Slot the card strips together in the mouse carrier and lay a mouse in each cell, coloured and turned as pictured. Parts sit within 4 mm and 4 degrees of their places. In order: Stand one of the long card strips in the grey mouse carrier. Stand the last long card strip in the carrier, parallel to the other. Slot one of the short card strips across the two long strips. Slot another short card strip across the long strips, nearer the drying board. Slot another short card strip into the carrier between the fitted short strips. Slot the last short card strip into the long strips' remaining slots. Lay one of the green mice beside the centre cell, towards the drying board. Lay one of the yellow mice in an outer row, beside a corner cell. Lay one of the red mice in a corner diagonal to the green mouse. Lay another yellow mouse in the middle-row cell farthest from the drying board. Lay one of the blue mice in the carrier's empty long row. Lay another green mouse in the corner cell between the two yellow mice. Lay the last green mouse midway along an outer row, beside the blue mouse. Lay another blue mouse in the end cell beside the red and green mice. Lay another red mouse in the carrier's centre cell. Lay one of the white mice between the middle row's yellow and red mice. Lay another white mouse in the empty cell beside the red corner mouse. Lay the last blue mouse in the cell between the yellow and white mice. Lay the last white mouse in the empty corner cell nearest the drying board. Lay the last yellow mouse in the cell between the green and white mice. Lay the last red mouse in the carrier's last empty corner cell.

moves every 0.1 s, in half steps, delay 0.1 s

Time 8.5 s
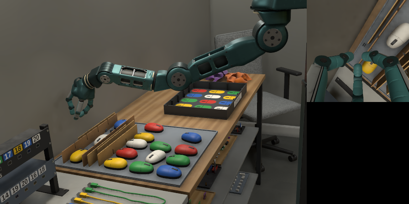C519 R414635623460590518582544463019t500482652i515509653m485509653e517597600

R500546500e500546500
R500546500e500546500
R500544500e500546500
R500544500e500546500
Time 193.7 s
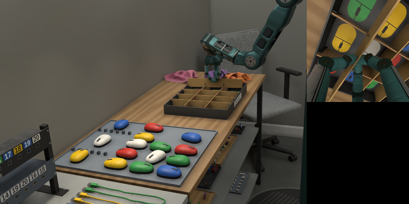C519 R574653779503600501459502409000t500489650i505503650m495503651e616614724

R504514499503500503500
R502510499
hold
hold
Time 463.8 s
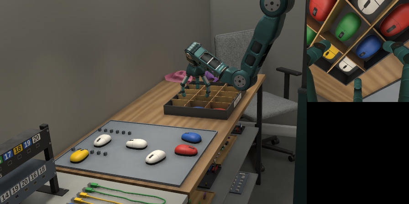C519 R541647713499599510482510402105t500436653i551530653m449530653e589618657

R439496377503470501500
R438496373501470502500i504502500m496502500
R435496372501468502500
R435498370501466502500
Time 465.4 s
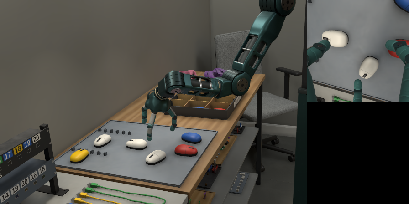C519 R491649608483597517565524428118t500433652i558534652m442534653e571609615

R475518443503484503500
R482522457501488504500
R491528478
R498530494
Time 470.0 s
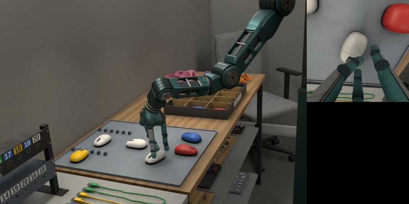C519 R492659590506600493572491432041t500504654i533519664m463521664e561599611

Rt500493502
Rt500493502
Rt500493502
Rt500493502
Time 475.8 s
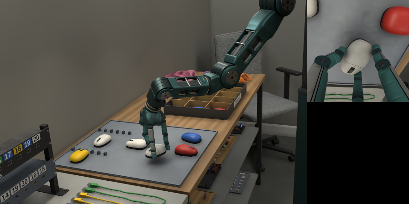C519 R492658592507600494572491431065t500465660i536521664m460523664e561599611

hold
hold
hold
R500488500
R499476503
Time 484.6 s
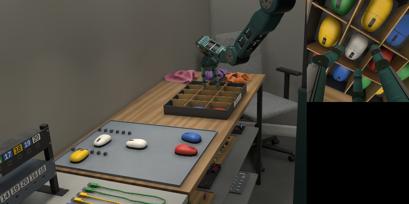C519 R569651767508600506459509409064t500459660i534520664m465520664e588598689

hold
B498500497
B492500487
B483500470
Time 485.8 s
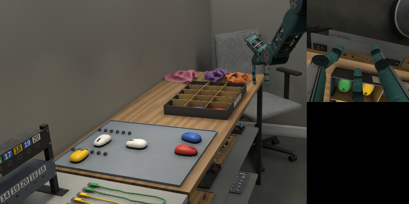C519 R638650756509600503431508428064t500459660i534520664m465520664e628599677

R495504504 B493500491
R493504504 B493500508
B484500524
R497498499 B472499538
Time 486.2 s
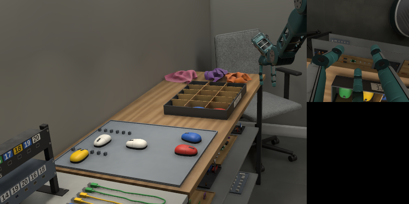C519 R642651753509600502430508429064t500459660i534520664m465520664e633599673

R501492491 B462499551
R503492489 B454498560
R500496494 B448497568
B444497572
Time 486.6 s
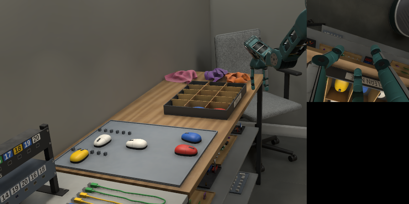C519 R626650734509600504442508419064t500459660i534520664m465520664e630598657

B443497572
B445497571
B450497568
B455497560
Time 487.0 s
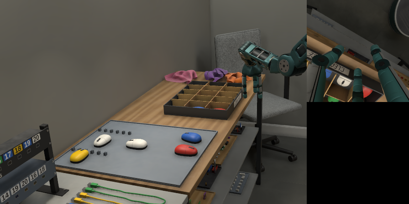C519 R610650705508600506461509408064t500459660i534520664m465520664e630599631

B463498548
R499504504 B473499534
R500504506 B484499520
B495499509
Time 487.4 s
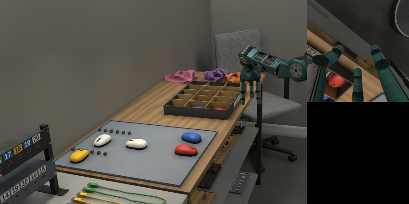C519 R603650686507600507473509404064t500459660i534520664m465520664e633599613

R497502505 B507499507
B519500516
R497504503 B531500529
R492504501 B541501539
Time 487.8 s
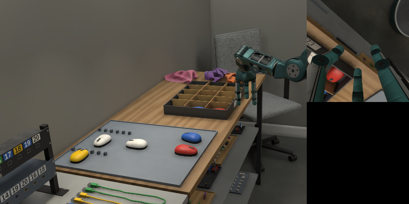C519 R595650685506600507477508403064t500459660i534520664m465520664e630599613

B549501548
B556502555
B561503560
B564504563
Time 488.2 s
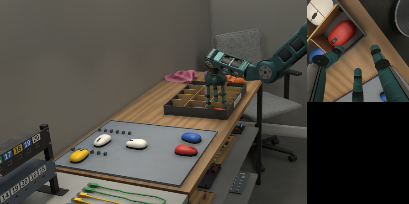C519 R551650681505600508494508401064t500459660i534520664m465520664e596599615

B565504563
B565504561
B561503558
B556503553
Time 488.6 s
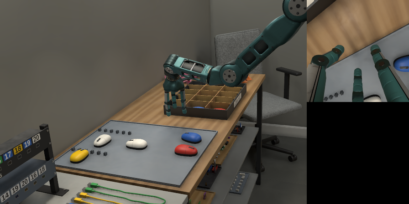C519 R510651669504600509510508401064t500459660i534520664m465520664e570599612

B549502546
B540502537
B530501528
B519501517
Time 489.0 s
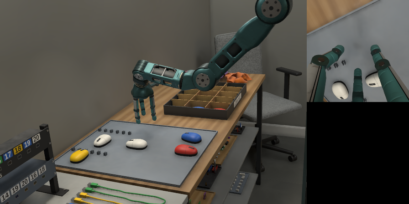C519 R478651655503600509523508403064t500459660i534520664m465520664e543598606

R507496502 B507501506
hold
hold
hold
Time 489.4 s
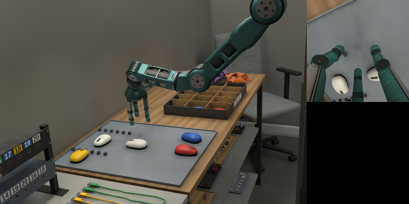C519 R475650653502600509525508404064t500459660i534520664m465520664e538599604

R498502501
hold
hold
hold
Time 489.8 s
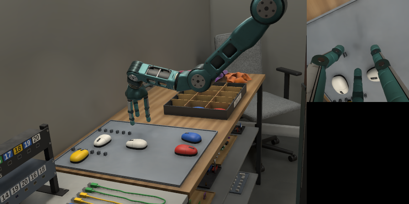C519 R474651653502600509525508404064t500459660i534520664m465520664e538599604

hold
R499498484496510501500t500493497 B500500500
R495500464492522502500
R492502448490532503500t500493497
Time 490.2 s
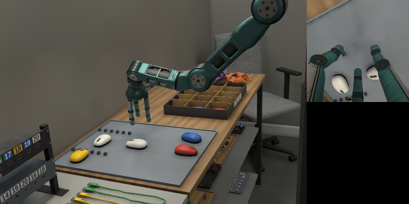C519 R474650649502600506517506402067t500454658i534520664m465520664e537598603

R491502440489538504500t500493496
R491502434489542504500t500497496
R492504431489544504500t500501496
R493508433489542504500t500504498
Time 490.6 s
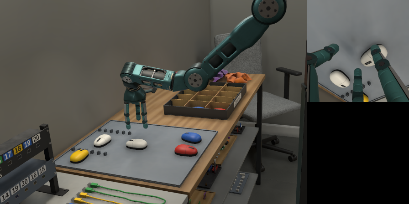C519 R473651637500600499491499400071t500450654i534520664m465520664e534596600

R492512437489540504500
R494514447490534503500
R495518458494526500500
R498526475496516499500
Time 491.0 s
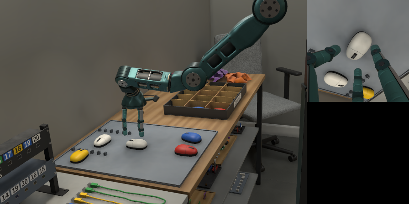C519 R471654624496600493464492407068t500453653i534520664m465520664e531595596

R499530492
R500520500
hold
hold
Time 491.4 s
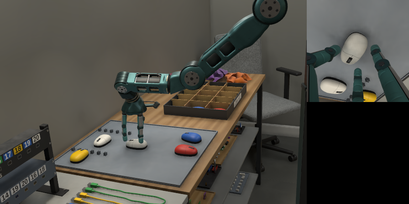C519 R471659622496600491459491409068t500453653i534520664m465520664e530593596

hold
R500508500
R499518503
R499526503500502500500
R498530501
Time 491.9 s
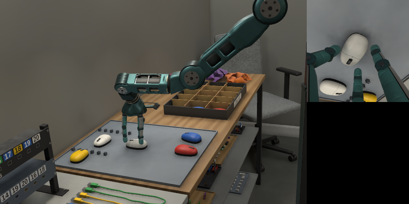C519 R471661622496600491459490409068t500453653i534520664m465520664e529592596

R499528498
R499520498
R500510500
hold
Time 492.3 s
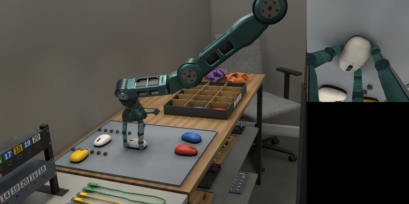C519 R471666622496600491459490410068t500453653i534520664m465520664e528591596

hold
Rt500511500
Rt500509503
Rt500507504
Rt500508503
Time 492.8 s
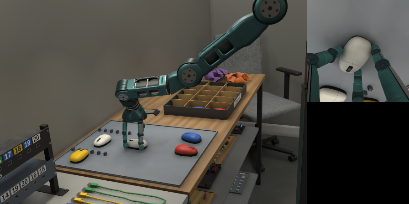C519 R471666622496600492459491409064t500460655i534520664m465520664e528591596

Rt500508503
Rt500509502
Rt500511501
Rt500513499i499500500m502499500
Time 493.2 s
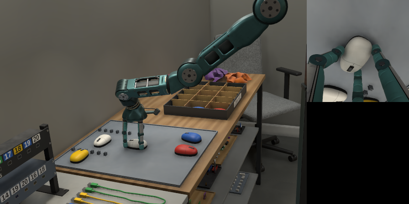C519 R471666623496600492458491409064t500461659i535520664m464521664e528591596

Rt500513499i498499500m503499500
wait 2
R499498496t500510499
R499488496
R499476496m504498500
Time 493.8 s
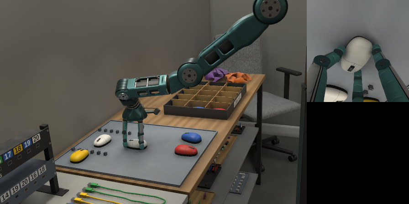C519 R471666623496600492458491409064t500463660i536521664m463522664e528591596

R499462498
R500458500
R501462502
R501478502
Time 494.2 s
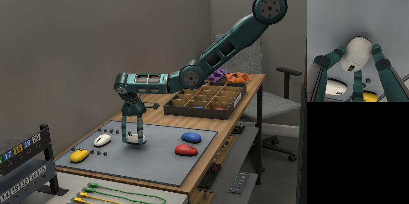C519 R471659622496600492459491409064t500463661i536521664m463522664e530593596

R500494500
hold
hold
R500486500
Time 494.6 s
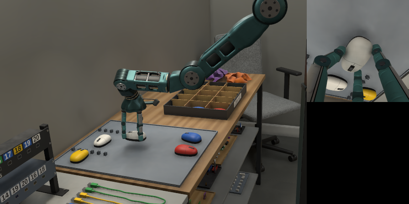C519 R471656622496600491459491409064t500463661i536521664m463522664e530593596

R503476501
R513476515
R528482529501500497500
R543486543501502497500
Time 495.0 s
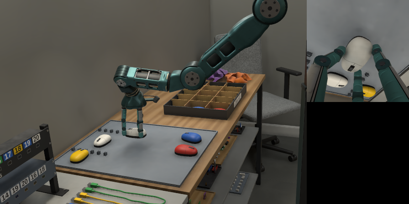C519 R472652623496600492459491409064t500463661i536521664m463522664e531594596

R556488556501504497500
R565492565503502497500
R574494573503502497500
R582496579504504499500
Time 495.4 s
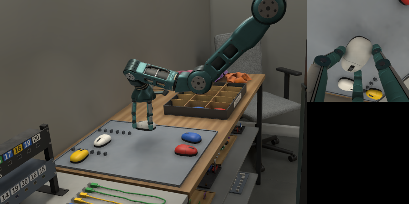C519 R483650635497600493457493410064t500463661i536521664m463522664e538600601

R588498585504504499500
R594500589505502496500
R597500593
R600500594504502499500
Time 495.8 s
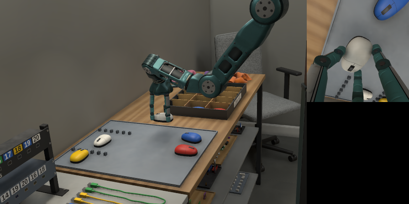C519 R503649653499600496455496411064t500463661i536521664m463522664e550606607

R604502595506502498500
R607502596506500498500
R606502594506500498500
R604502593505500496500
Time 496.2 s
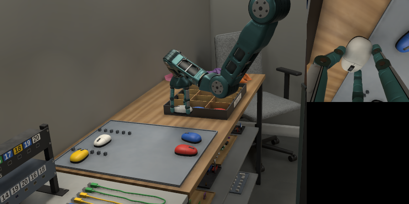C519 R528649677500600499454499411064t500463661i536521664m463522664e564610615

R602502589505498496500
R599502586506498498500
R596502582506498500500
R590500576508498498500
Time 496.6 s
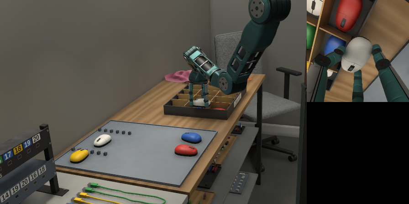C519 R548650694501600501455502411064t500463661i536521664m463522664e570609621

R582500570508498498500
R572502561506498498500
R563500553506498498500
R549500541
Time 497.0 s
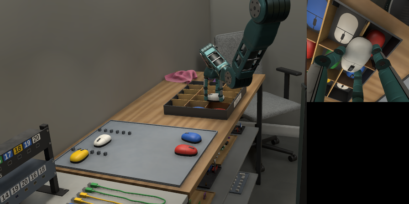C519 R566651709502600505456506410064t500463661i536521664m463522664e577606629

R537500530504498501500
R520500517
hold
hold
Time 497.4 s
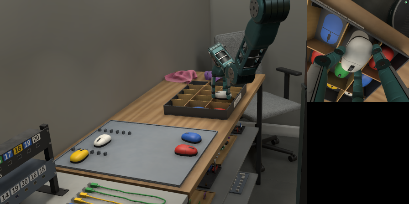C519 R575651716502600508458508410064t500463661i536521664m463522664e581604632

hold
hold
R500506500499502498500
R500514500501504497500t500506499
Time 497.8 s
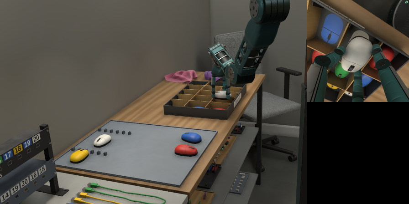C519 R575651716502600508457508410064t500463661i536521664m463522664e580604632

R500526500
R499540498i498499500
R499542498
R500540500
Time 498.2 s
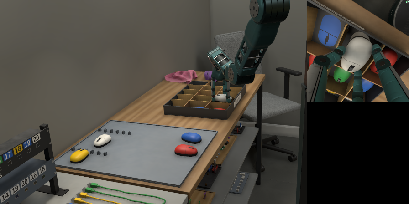C519 R575656716503600508456509411065t500463661i536521664m463521664e580604632

R500532500
R500524500
R500516500
R500510500
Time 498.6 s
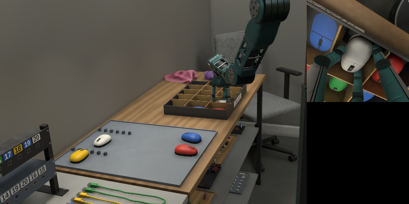C519 R575664716503600509456509411065t500463661i536521664m463521664e580605632

hold
hold
hold
Rt500499500
hold
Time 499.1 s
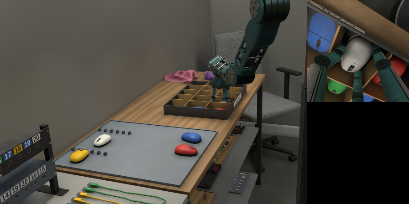C519 R575665717503600509456509411065t500463661i536521664m463521664e580604632

Rt500499500
Rt500499500
Rt500499500m502498500
Rt500499500i500499500m501499500
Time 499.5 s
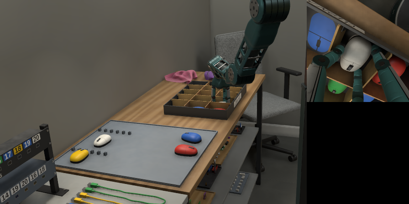C519 R575665717503600509456509411065t500460661i535520664m464521664e580604632

R500500500t500499500i501499500m501499500
hold
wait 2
R500498500
R500496500
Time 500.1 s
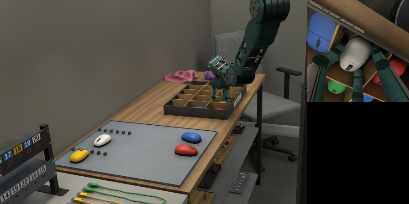C519 R575665716503600509456509411065t500459661i534520664m465520664e580604632

R500494500
R500492500t500499500
R499490498
R499484498
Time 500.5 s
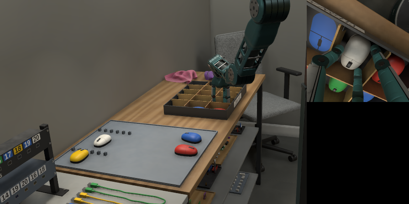C519 R575664717503600509456509411064t500458661i534520664m465520664e580605632

R499478498
R500470500
R500464500498500501500
R500462500
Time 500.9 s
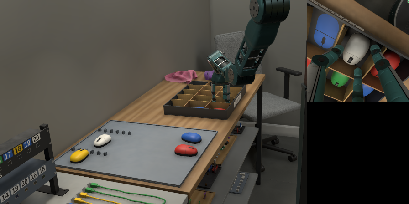C519 R575658716503600509456509411064t500458661i534520664m465520664e580605631

R500468500
R500482500
hold
hold
